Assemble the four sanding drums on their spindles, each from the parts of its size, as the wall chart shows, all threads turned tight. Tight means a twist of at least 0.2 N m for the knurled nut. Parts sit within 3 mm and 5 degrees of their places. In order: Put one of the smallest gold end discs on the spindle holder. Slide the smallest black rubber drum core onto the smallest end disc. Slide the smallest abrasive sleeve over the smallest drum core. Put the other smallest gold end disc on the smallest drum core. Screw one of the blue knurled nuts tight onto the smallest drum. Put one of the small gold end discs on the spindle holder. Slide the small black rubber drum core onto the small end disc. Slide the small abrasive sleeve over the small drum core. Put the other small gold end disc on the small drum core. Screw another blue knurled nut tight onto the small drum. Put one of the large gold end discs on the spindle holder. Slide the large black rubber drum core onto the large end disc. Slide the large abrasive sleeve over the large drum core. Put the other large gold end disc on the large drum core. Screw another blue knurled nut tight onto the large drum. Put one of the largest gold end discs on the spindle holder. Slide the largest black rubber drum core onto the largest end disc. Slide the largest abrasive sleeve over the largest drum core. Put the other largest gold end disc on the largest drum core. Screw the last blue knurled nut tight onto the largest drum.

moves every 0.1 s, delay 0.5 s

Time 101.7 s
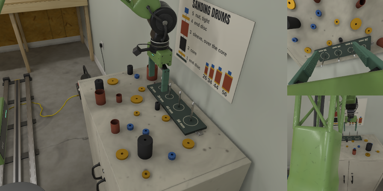C536 R514623444500600500460500592104e421493426

hold
B500503498
B500509492
B500519484
B499528475
B498537468
B497545462
B495552456
B493557451
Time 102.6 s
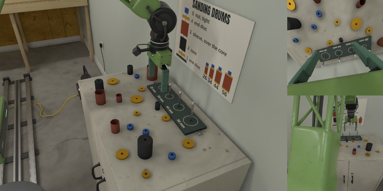C536 R513623442500600500463500593104e420492427

B490561448
B487563446
B484564444
B482563444
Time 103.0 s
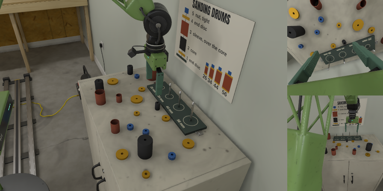C536 R508623437500600500474500596104e414493432

B480561446
B477557448
B477551452
B478545457
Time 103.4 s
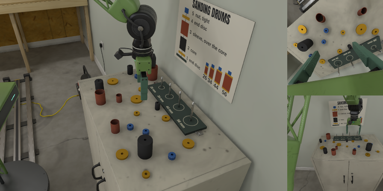C536 R496623429500600500490500600104e402492440

B480538462
B482531468
B485523476
B490516484
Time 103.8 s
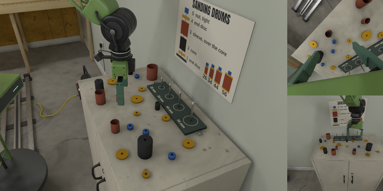C536 R478622421500600500506500600104e387492448

B495508492
hold
hold
hold
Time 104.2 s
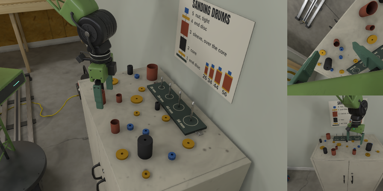C536 R465623417500600500516500599104e377492452

hold
R501500501
R506501505500498500500
R511504509500495500460
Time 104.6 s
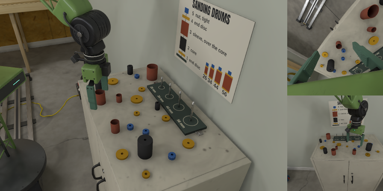C536 R463623417500600500518500598104e376492453

R519513515500492500460
R525522519500488500460
R527527522500485500460
R525526521500485500460
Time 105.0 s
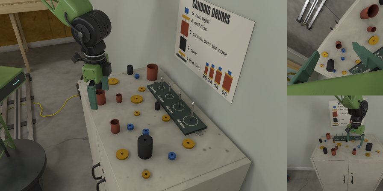C536 R464623418500600500516500599104e377493454

R525526520500484500470
R525528520500484500500
R524529521500484499500
R524529520500484499500
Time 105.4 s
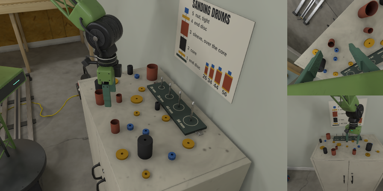C536 R474631426500600500499500600067e386499456

R523529518500487500500
R520528516500490500500
R513523511500494499500
R507516506500497499500
